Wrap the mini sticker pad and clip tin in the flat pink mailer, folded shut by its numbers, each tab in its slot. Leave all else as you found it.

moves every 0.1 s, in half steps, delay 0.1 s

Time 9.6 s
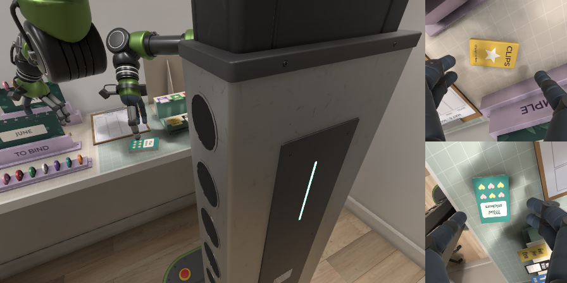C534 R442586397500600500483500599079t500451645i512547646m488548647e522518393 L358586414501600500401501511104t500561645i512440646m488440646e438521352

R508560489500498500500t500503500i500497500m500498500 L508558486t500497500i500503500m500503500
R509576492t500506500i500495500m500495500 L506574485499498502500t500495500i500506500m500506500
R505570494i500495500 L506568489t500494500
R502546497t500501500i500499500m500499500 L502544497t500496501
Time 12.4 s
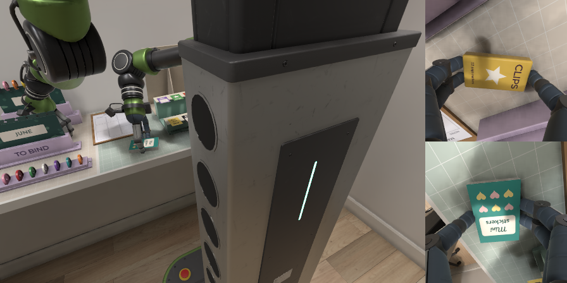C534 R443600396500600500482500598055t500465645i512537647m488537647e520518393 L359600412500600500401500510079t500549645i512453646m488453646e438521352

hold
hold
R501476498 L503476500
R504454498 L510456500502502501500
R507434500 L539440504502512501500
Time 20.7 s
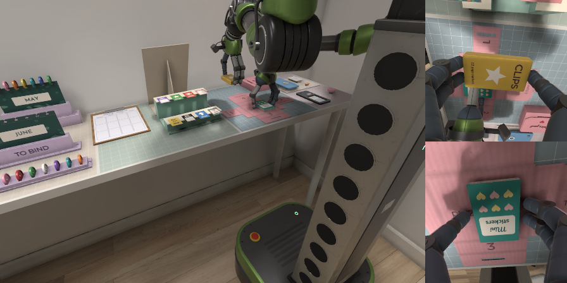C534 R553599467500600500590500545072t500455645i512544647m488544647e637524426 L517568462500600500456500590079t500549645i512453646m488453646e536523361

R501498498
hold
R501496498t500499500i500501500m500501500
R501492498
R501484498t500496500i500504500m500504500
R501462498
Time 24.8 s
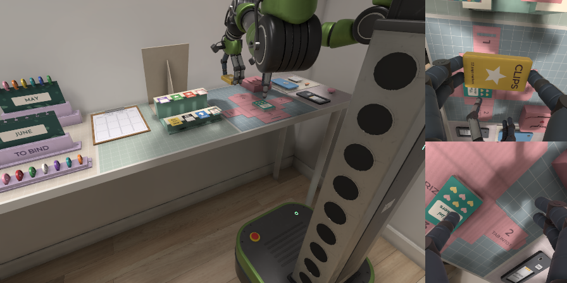C534 R557589485497599512516489598096t500443646i512556647m488556647e624524436 L518568462500600500456500590079t500549645i512453646m488453646e536523361

R499502524524426511500t500503500i500497500m500497500 L558548496
R502502521528426509500 L581566495
R508504519530426507500t500510498i500489500m500489500 L588572496
R518506513528426503500t500511496i500489498m500489498 L591574495
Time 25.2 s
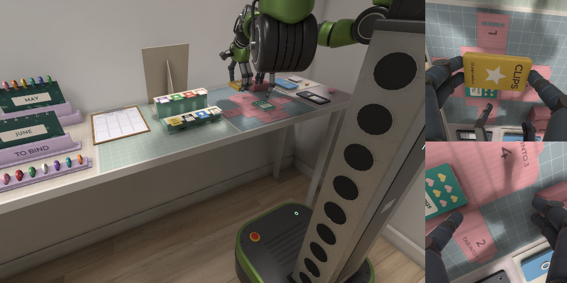C534 R556589490483596522475474593089t500447646i512553647m488553647e624524436 L527577461500600500456500590079t500549645i512453646m488453646e535523359

R527510507524426495500t500512493i500489495m500489495 L585570496
R540512500517426490500t500507494i500489489m500488489 L560548497
R549514494511424486500t500509489i500491489m500492490 L532524497
R558516489508424483500t500505493i500496493
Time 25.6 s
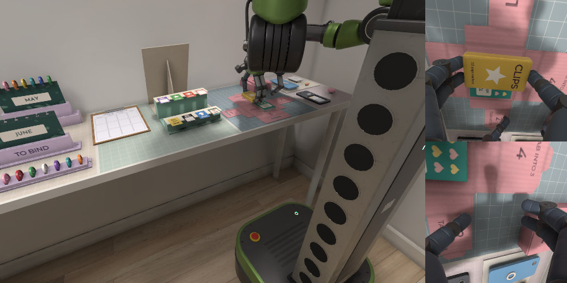C534 R561591491474593525438464570061t500460639i512538640m488538640e628524433 L539587461499600500456500590079t500549645i512453646m488453646e532523361

R561516485503424482500t500507492i500493493m500494493
R562510487501424486500i500496495m500496494
R566506489497424488500t500508497i500492496m500492496
R567502490493424490500t500500499i500501500m500501500
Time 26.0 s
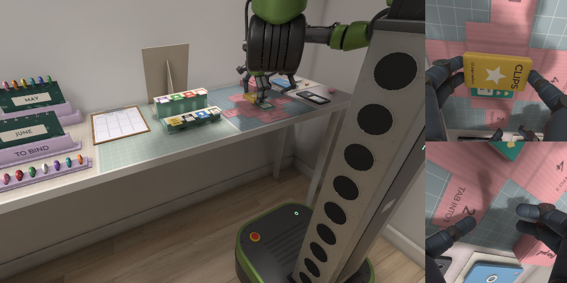C534 R571594489473595514411470534046t500468631i512531631m488531631e632524429 L540588461500600500456500590079t500549645i512453646m488453646e531523361

R569502491492426491500t500504498i500497499m500497499
R563502499494424498500t500506500i500495500m500495500
R560504507496424502500t500510499i500489499m500488499
R555504516499424504500t500512500i500488500m500488500
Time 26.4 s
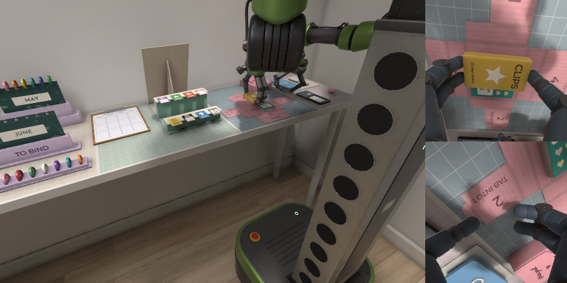C534 R582594488474596498404474493036t500473629i512527631m488527631e636524424 L540588461500600500456500590079t500549645i512453646m488453646e531523361

R551504518499428504500t500503500i500498500m500498500
R538504513500448503500t500503499i500498499m500498499
Rt500503500i500497500m500497500
Rt500502499i500498499m500498499
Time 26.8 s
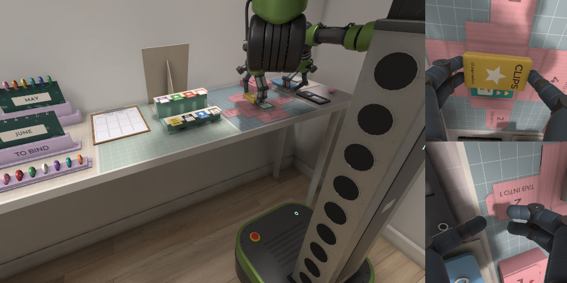C534 R590595491474596487414471459023t500480629i512520630m488520630e637524421 L540588461500600500456500590079t500549645i512453646m488453646e531523361

Rt500504498i500497499m500497499
Rt500502500i500497500m500497500
Rt500501500i500499500m500499500
Rt500503499i500498499m500498499
Rt500500501i500498500m500498500 L500514500500498500500
Rt500501500i500499500m500499500 L502540501
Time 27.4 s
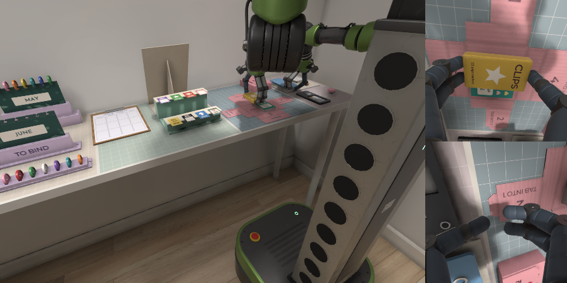C534 R590595491474596487414471457015t500484628i512516630m488516630e637524420 L540588461500600500456500590079t500549645i512453646m488453646e531523361

Rt500503499i500497500m500497500 L502558501
Rt500500501i500500501m500500501 L501560498
Rt500502500i500498500m500498500 L501546498t500494500i500505500m500505500
Rt500498502i500501501m500501501 Lt500501500i500500501m500500501
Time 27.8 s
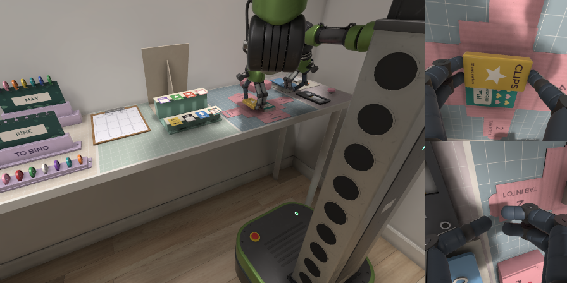C534 R590595491474596487414471457010t500487628i512514630m488514630e637524420 L540596461500600500455500589079t500549645i512453646m488453646e532523362

R501498498 Lt500502500i500498500m500498500
Lt500503500i500497500m500497500
Lt500503500i500496500m500496500
Lt500507500i500493500m500493500
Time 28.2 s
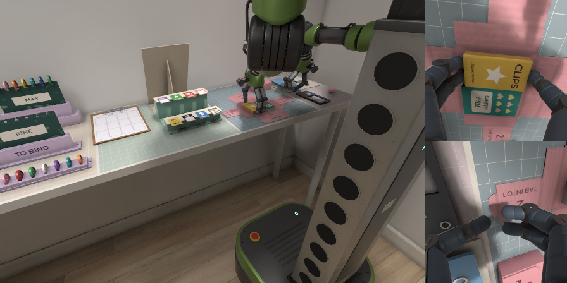C534 R590595491474596487414471457012t500485630i512515630m488514630e637524420 L540599461500600500455500589084t500551645i512451647m488451647e532523363

hold
hold
hold
hold
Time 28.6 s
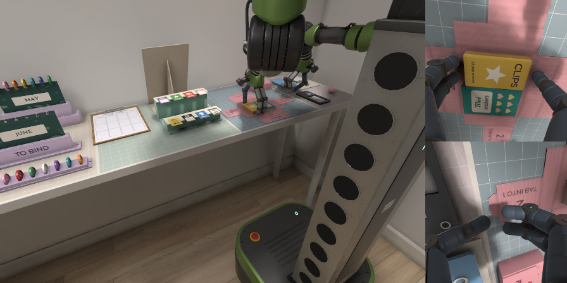C534 R590595491474596487414471457013t500485630i512515631m488515631e637524420 L540599461500600500455500589097t500558645i512444647m488444647e532523363

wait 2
L501494498t500501500i500498500m500498500
L501490498
L501474498t500504500i500496500m500496500
L500450497
L500444497
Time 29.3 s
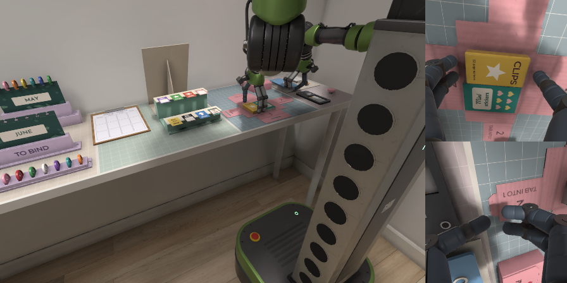C534 R590595491474596487414471457013t500485630i512515631m488515631e637524420 L540596461500600500455500589102t500560645i512442647m488441647e532523363

L500458497t500501500
hold
hold
hold
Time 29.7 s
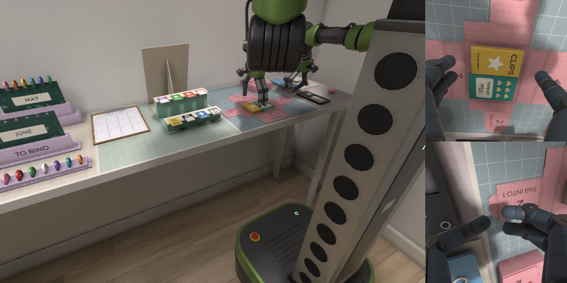C534 R590595491474596487414471457013t500485630i512515631m488515631e637524420 L540590461500600500455500589105t500562645i512440647m488440647e531523361

hold
Lt500501500i500499500m500499500
Lt500504501i500495500m500495500
Lt500509501i500491500m500491500
Lt500511500i500488500m500488500
Lt500509500i500490500m500490500
hold
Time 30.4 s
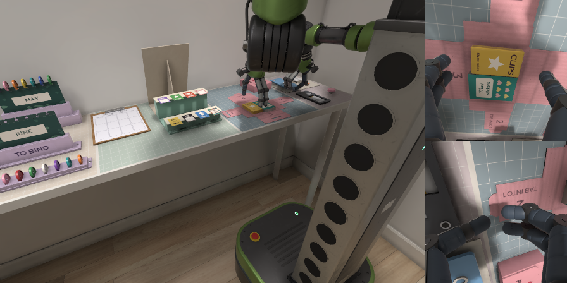C534 R590595491474596487414471457013t500485630i512515631m488515631e637524420 L540590461500600500455500589121t500570646i512432647m488431647e531523361

Lt500502500
hold
hold
R494512498 L512496514494474501500t500499500i500502500m500502500
R488524496 L521494528489450502500t500495501i500504501m500505501
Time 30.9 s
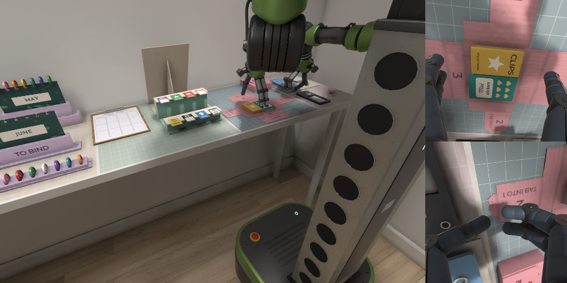C534 R590595491474596487414471457013t500485630i512515631m488515631e637524420 L540590461500600500455500589126t500575646i512426647m488425647e531523361

R488524496 L527492540486434502500t500496500i500505500m500505500
L525492543484428501500t500493499i500508499m500507499
L519492544484428501500t500499500i500500499m500499500
L514492545486428499500t500495501i500502501m500503501
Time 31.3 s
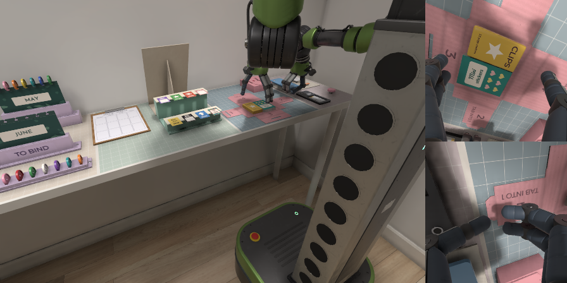C534 R588598491474596487414471457013t500485630i512515631m488515631e637524421 L544589466500600493429505570121t500570646i512432647m488432647e534524375

L508492543484428498500t500496500i500504500m500504500
L503492542485428496500t500492499i500510500m500510499
L499492542485428494500t500491499i500510499m500509499
L495492541486430492500t500490499i500510499m500509499
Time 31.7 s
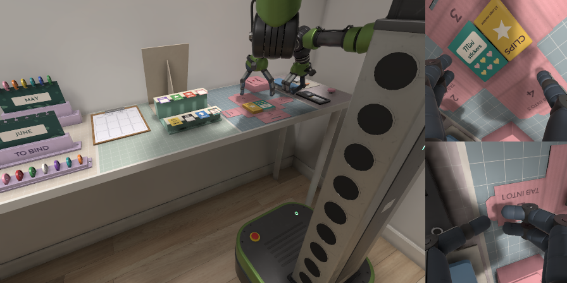C534 R588599491474596487414471457013t500485630i512515631m488515631e637524421 L546588474506599485406511533110t500564646i512437647m488437648e538523393

L489492539487430490500t500499500i500501500m500501500
L485494536487428490500t500495500i500504500m500505500
L482496534491428488500t500495500i500505500m500505500
L479496534498426486500t500491500i500509500m500509500
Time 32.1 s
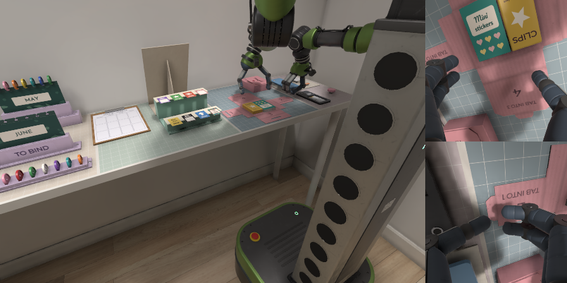C534 R589599491474596487414471457013t500485630i512515631m488515631e637524421 L545587481519597483402517491097t500557646i512444647m488443647e539519407

L475498537504426485500t500499500i500501500m500501500
L475502537508424483500t500495500i500504500m500504500
L475502534509424482500t500496500i500505500m500505500
L477504525509424482500t500492497i500509497m500512494
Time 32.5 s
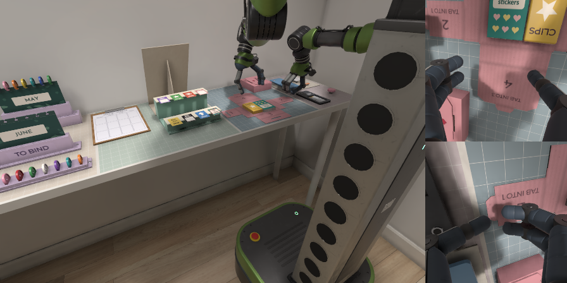C534 R589599491474596487414471457013t500485630i512515631m488515631e637524421 L541587488532595494417525451085t500551646i512449647m488449647e536516414

L478504516507424480500t500489491i500511491m500512491
L482506507504426478500t500495500i500503500m500502501
L484506501502426477500t500497497i500502497m500502497
L488506496499428477500t500496493i500504493m500504493
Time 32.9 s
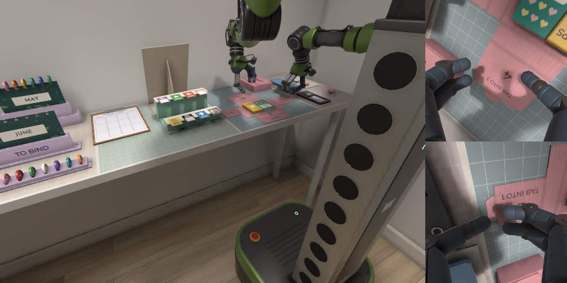C534 R588599491474596487414471457013t500485630i512515631m488515631e637524421 L538588492541590515450536421062t500540641i512461641m488461641e531517413

L494506485496430479500t500490487i500511487m500511487
L502508477493434482500t500498499i500501499m500501500
L529512471492436484500t500499497i500501497m500501497
L559516474495438486500t500493496i500507496m500506496
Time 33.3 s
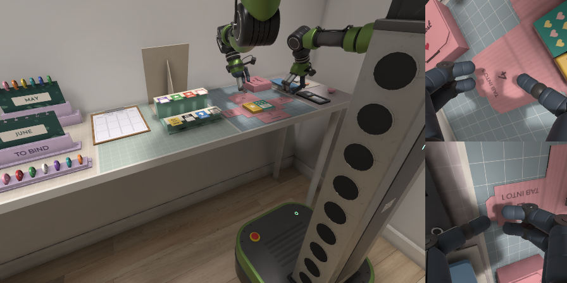C534 R588599491474596487414471457013t500485630i512515631m488515631e637524421 L537589491542585531491538408050t500534633i512467634m488467634e529519406

L599524481500438487500t500500499i500501499m500500499
L626530489506438489500t500498499i500501500m500501500
L649536494510436490500t500497498i500503498m500504498
L652536496510440490500t500491496i500509496m500510496
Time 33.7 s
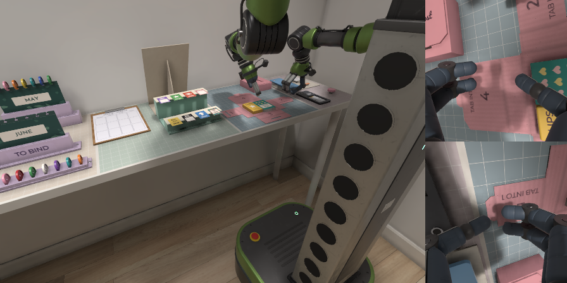C534 R588599491474596487414471457013t500485630i512515631m488515631e637524421 L550593488534583544527536411048t500533633i512468634m488468634e533522395

L614526495508456493500m500509497
L561512495t500493499i500506499m500506499
Lt500498499i500501499m500501499
Lt500496498i500503499m500503499
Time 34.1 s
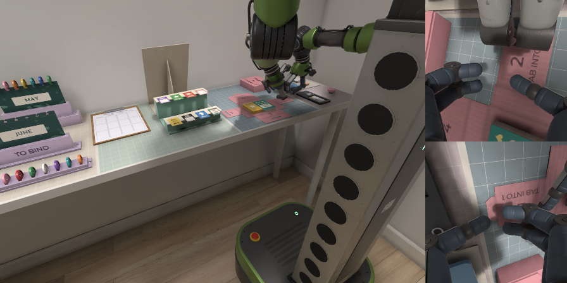C534 R589599491474596487414471457013t500485630i512515631m488515631e637524421 L570598488523580556552539424031t500524630i512476631m488477631e536524388

Lt500499500i500501500m500501500
Lt500496499i500503500m500503500
Lt500495498i500504499m500504499
R501502496 L501502498t500501501i500501501m500500501
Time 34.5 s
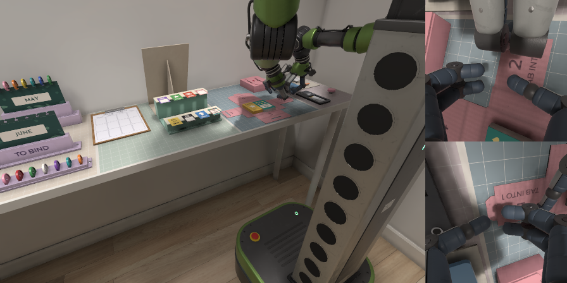C534 R588599491474596487414471457013t500485630i512515631m488515631e637524421 L571598488523580556553539424025t500521629i512479630m488479630e536524388

R498516496 L500518500m500499501
R496530495 L500534500m500498501
R495530496 L500532497i500499500
R495522496 L500520497
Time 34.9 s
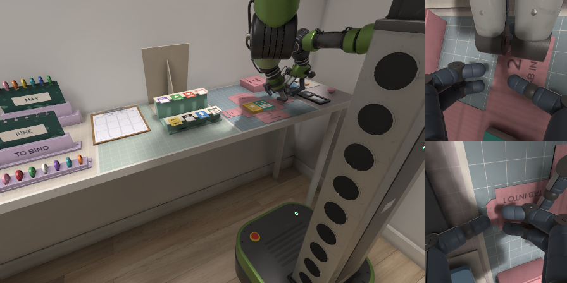C534 R588602490474596487414471457013t500485630i512515631m488515631e637524421 L571601488523579556552539424025t500521629i512479631m488479631e536523389

R490510493
R484504491 L497512498
R484502491 Lt500505503
R488502493t500499501 Lt500506504
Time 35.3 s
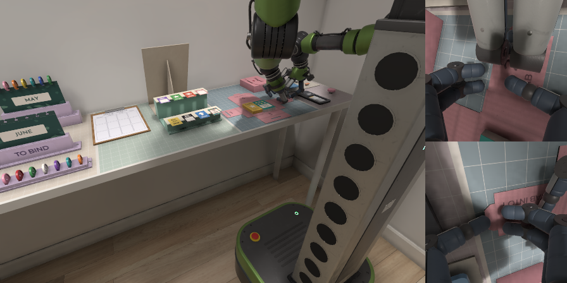C534 R587603489474596488414472457014t500484629i512515631m488515631e636524422 L571602488523579556553538424022t500518627i512479631m488479631e536523390

R491502496 Lt500507505
R492500497 Lt500508506
R494498495t500502501 Lt500509506
Lt500510506
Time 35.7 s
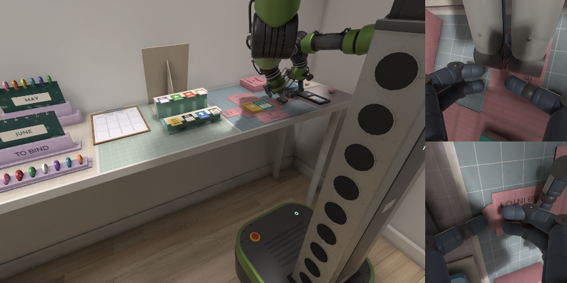C534 R586603489475596488414472457016t500482630i512515631m488515631e637524422 L571602488523579556552538424023t500518627i512479631m488479631e536523390

R495496496t500504500 Lt500510506
R495496496t500505499 Lt500511506
R494494498t500506498 Lt500512507
R492492497
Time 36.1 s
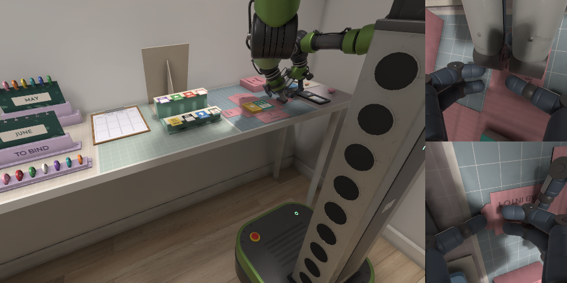C534 R586602489474596488414472457017t500481632i512515631m488515631e637524422 L571602488523580556553538424023t500519628i512479631m488479631e536523390

Rt500508497 Lt500513507
Rt500508496
Rt500509496 Lt500513507
Rt500510495 Lt500514507
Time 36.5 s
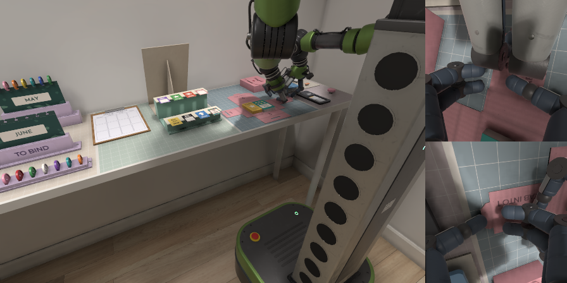C534 R586601489475596487414472457017t500481631i512515631m488515631e637524422 L571602488523580556552538424024t500520628i512479631m488479631e536523390

Rt500510495
Rt500510495 Lt500515507
Rt500510495
Rt500510496 Lt500516507
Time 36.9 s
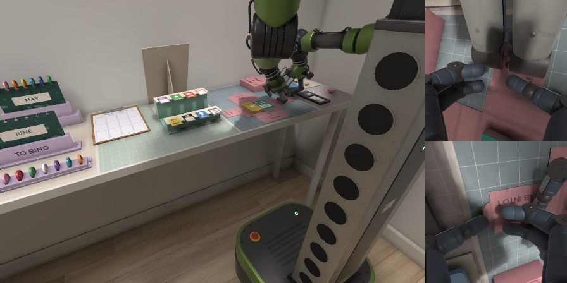C534 R586601489475596488414472457015t500483629i512515631m488515631e637524422 L571601488523580556552538424024t500520629i512479631m488479631e536523390

hold
Lt500516507
Rt500500501 Lt500516507
Rt500497502 Lt500516507
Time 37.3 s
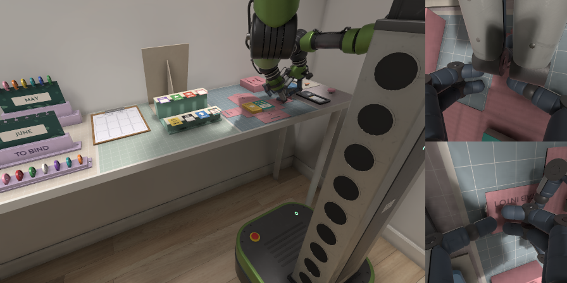C534 R585601488474596487414471457005t500492626i512515631m488515631e637524422 L570601488523579556553538424025t500521629i512479631m488479631e536523390

Rt500494503
Rt500493503 Lt500517506
hold
R502498501499500502500
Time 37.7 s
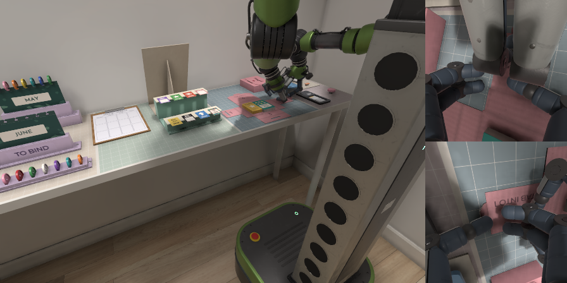C534 R585601489474596487414471457011t500487629i512515631m488515631e637524422 L570601488523579556553538424026t500522629i512479631m488479631e536523390

R503496500497500508500
R503494500493500512500
R503496500491500518500
R500496500491500518500 Lt500517506
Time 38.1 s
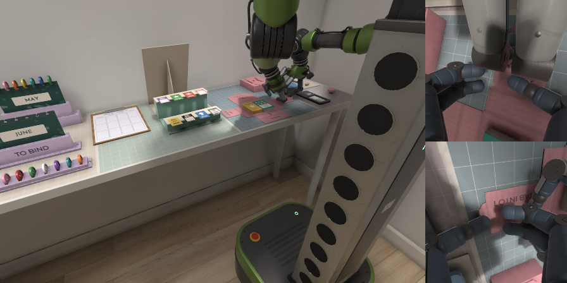C534 R585601489470594485416466458013t500485629i512515631m488515631e637524422 L570601489523579556553538424026t500522629i512479631m488479631e536523390

R498498499491500516500
R495498496493500512500
R491498496496500509500
R489498494497500508500
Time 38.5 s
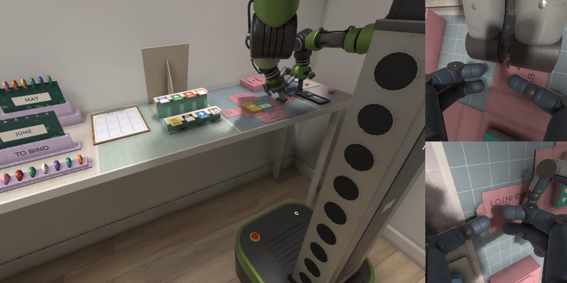C534 R585600488461590481419457460013t500485629i512515631m488515631e637524421 L570601489523579556553538424026t500522629i512479631m488479631e536523390

R489500494497500508500
R489502494496500509500
R489506494494500511500
R491508496494500511500
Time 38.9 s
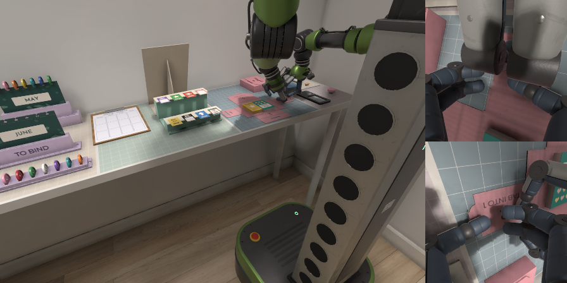C534 R582600487457588479422452461013t500485629i512515631m488515631e636524421 L570601489523579556553538424026t500522629i512479631m488479631e536523390

R492512494496500509500
R494512495
R497510498498500503500
R503498502500500500500
